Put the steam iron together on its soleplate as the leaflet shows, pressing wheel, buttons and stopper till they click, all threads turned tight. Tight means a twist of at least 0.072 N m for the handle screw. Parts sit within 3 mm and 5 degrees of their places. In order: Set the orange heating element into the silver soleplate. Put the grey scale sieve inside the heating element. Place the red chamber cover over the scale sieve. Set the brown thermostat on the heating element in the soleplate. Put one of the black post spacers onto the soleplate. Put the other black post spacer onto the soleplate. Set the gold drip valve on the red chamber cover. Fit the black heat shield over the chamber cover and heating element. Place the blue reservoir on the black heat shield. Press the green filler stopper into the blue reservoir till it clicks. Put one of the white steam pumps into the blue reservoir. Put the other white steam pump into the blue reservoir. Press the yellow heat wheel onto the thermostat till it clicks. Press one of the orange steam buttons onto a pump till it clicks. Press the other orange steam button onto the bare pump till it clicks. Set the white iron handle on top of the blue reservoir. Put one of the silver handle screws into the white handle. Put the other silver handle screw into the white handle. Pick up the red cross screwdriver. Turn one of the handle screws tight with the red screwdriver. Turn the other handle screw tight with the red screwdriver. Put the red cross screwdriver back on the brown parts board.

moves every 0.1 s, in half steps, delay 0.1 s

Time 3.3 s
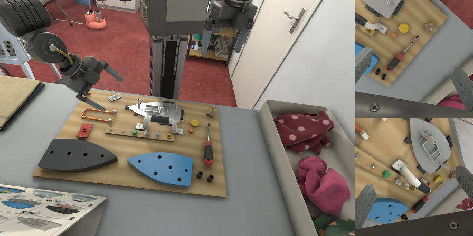C548 R454608367558580517537456582110e374547400 L539564377500600500594500533110e572469433

R572498489476454507500e563478419
R558496492476456511500e563464427
R544496492479458515500e563450433
R532494491479462517500e560446444
R520492489479464519500e558440454
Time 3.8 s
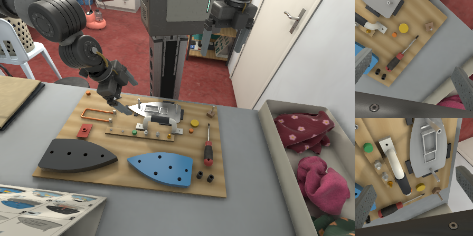C548 R473608364545587522501475597110e389541381 L540565377500600500594500533110e572469433

R510488488479466521500e552432462
R499486484481470521500e555432470
R493482480481474521500e549434478
R487482479481478521500e541434486
R483480479483480521500e544436490
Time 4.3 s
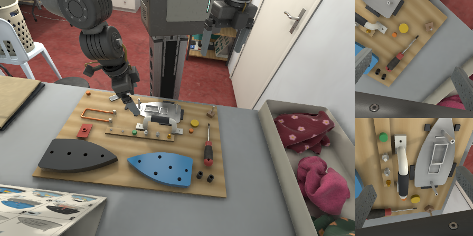C548 R475605361524596516478489597110e402526372 L540564377500600500594500533110e572469433

R481478479485482521500e538436494
R481478481485484519500e534444499
R481480481487488517500e526448503
R481482483489490514500e522458503
R483484485490492512500e520464503
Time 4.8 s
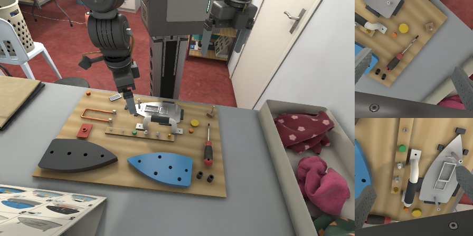C548 R471601356509599506466497594110e410512372 L540565377500600500594500533110e572469433

R488486488492494510500e514472503
R490490492494496506500e510478506
R494494496498498504500e504486504
Re502498500
hold
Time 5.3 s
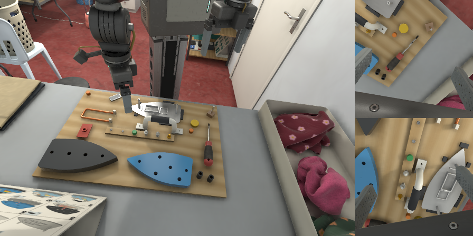C548 R467597353500600500461500592110e413506373 L540565377500600500594500533110e572469433

R500500500
hold
hold
B500500497
B500500486
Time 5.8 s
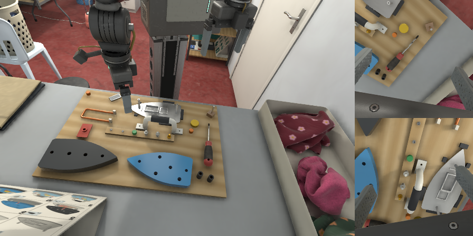C548 R467597353500600500461500592110e413506372 L540564377500600500594500533110e572469433

B500500471
R496500500 B500500455
L494500500 B500500444
R494500502 B500500434
L496498502 B500500428
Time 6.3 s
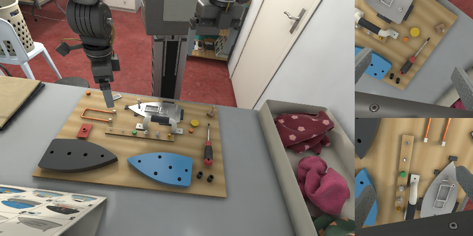C548 R452597359500600501472499596110e400506385 L527565374500600500598500522110e565469426

B500500424
B500500424
B500500427
L500500500 B500500435
B500500445
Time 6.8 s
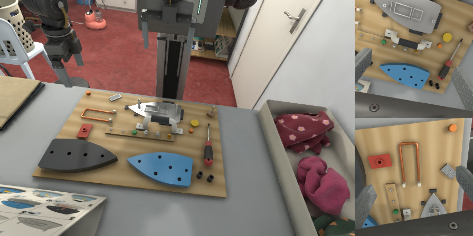C548 R420597379500600500498500600110e377506417 L496564374500600500600500495110e547469414

B500500458
L506500500 B500500472
R504500498 B500500487
R504500496 L506500498
hold
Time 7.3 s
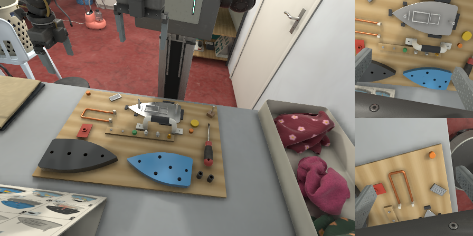C548 R406597393500600500512500599110e369506436 L480564377500600500598500482110e537469409

hold
hold
hold
R518514491 L518508501500494500500
R539530480500500500485 L542520500500488500500
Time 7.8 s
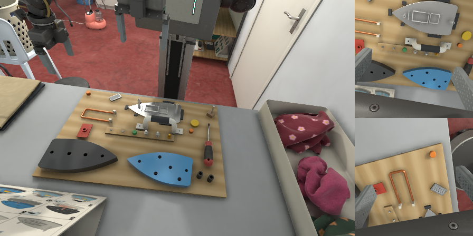C548 R406597392500600500512500599110e369506436 L481564377500600500598500482110e537469409

R567550465 L572536501500480500500
R582564457500500500474 L592548500500472500500
R592572452 L604554502500468500500e582510449
R594574452500500500488 L606554504500468500500e594522438
R594576452 L606554504500468500500e601532432
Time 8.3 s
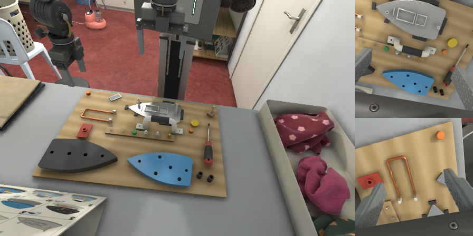C548 R421609385500600501512499599080e379512420 L497573377500600500600500499110e549469403

R592574452 L606554504500468500500e601540436
R590570454 L606554504500468500500e602548440
R580564459 L606554504500468500500e604556444
R563550469 L606552504500468498500e606562450
R541534478 L604552504500468498500e604564458
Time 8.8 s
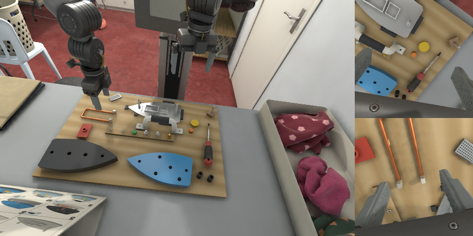C548 R440625375500600501512499599069e398524401 L520584378500600500597501522110e573479388

R522516489 L604554506500468498500e605568468
L602554506500470500500e605570476
R500500500498500500500 L598550504500470500500e605576484
L588544502500474500500e594566494
L568534503500480498500e568548501
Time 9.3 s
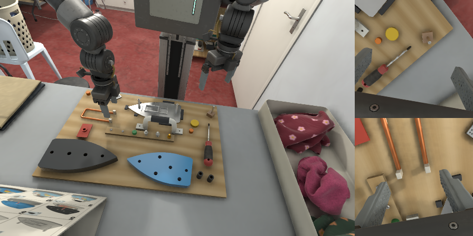C548 R448631371500600501512499599069e404528397 L544597379500600500588500547110e599495381

L544522502500486498500e542526504
L522510501e518512503
Le506502502
L500500500
hold
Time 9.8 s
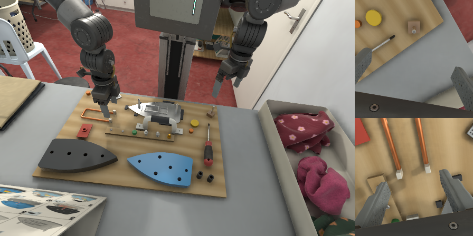C548 R448631371500600500512500599069e404528397 L557604380500600500582500558110e609503382

hold
R500516500
R500532500
R500546500
R500546498e510528492
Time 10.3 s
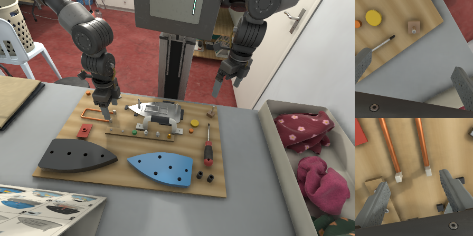C548 R448634371500600500512500599069e404530397 L557603380500600500582500558110e609502381

R500538500
R500528500
hold
R500506500
hold
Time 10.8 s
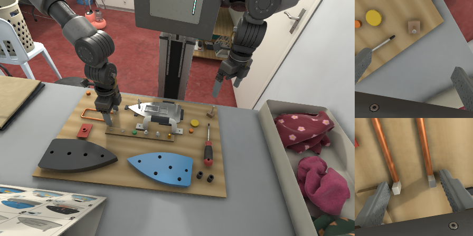C548 R448642370500600500512500599069e405535395 L557604380500600500582500558110e609502381

hold
hold
R500498500500500500479
hold
hold
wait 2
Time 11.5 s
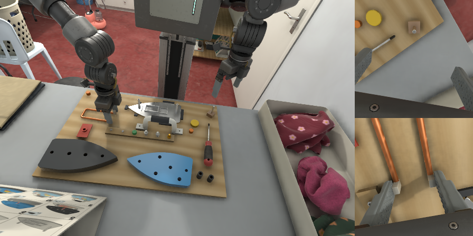C548 R448642371500600500512500599054e405535395 L557603380500600500582500558110e609502381

hold
R500488500
R500468500
R500444500
R500426502
R512422504
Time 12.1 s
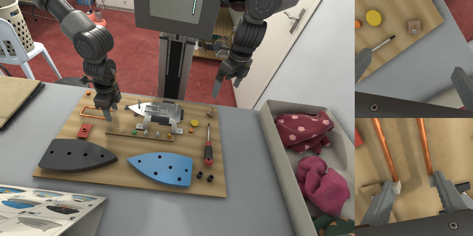C548 R448637370500600500512500599054e404532396 L557604380500600500582500558110e609502381

R528428507
R557448512e538460492
R589468516500498500500e565474479
R613486521e587490470
R627492523500498500500e599500468
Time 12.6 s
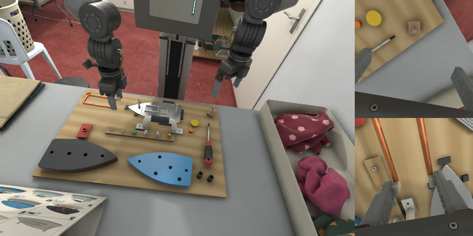C548 R457622373500600500512500599054e410522396 L557603380500600500582500558110e609502381

R629496525500498500500e605504472
R629496525e609502478
R627496525500498500500
R625494525500498500500
R617500523
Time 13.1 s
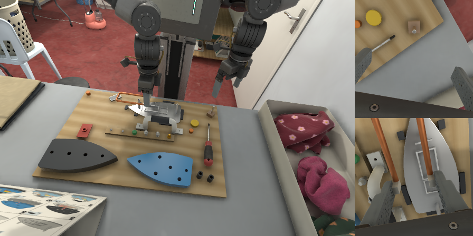C548 R484621378500600500510500599054e435522390 L557604380500600500582500558110e609502381

R599514520500498500500
R569536513
R538558508500498498500
R514566503
R504558500e516536497
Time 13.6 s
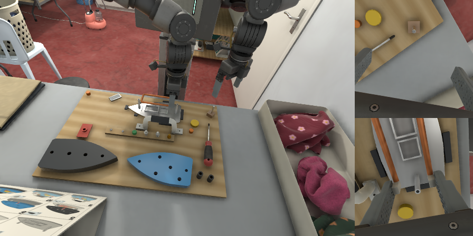C548 R507625382500600500509500600054e454528389 L557603380500600500582500558110e609502381

R500540500e514526499
hold
hold
hold
hold
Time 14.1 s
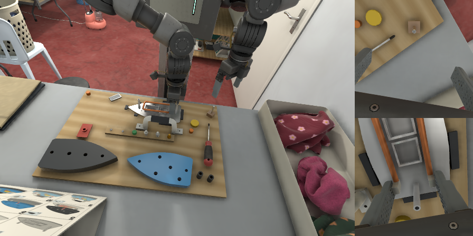C548 R508635382500600500508500600054e456534388 L557604380500600500582500558110e609502381

hold
R500500500
R500504500
R500506500
R500508500
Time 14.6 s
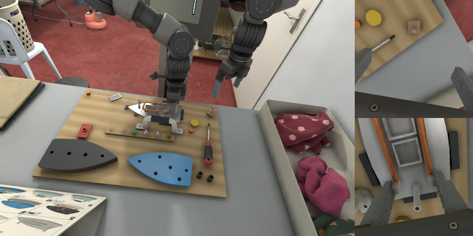C548 R508636382501600500508500600054e456534388 L557604380500600500582500558110e609502381

R500510500
R500512500
R500512500
R500512500
R500512500
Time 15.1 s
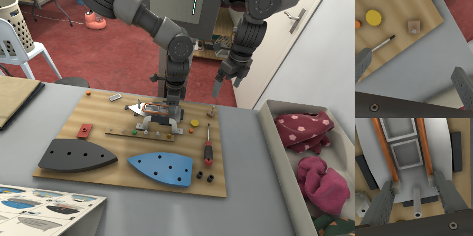C548 R508638382501600500508500600054e456537388 L557604380500600500582500558110e609502381

R500510500
R498506500
hold
hold
R500500500500500500500
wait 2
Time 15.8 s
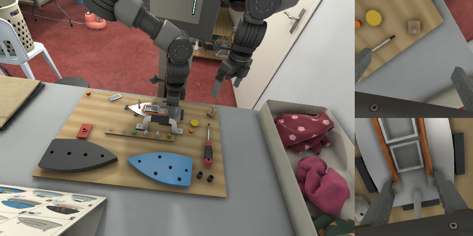C548 R508640382500600500508500600054e456538388 L557603380500600500582500558110e609502381

R500502500500500500511 L509500480500490500500e516514501
R500498502 L518500457500478500500e530530501
R500480500 L527500435500466500500
R500460500 L531500429500462500500
R498440500 L527500437500466500500
R490432504500504500500 L520500455500476500500
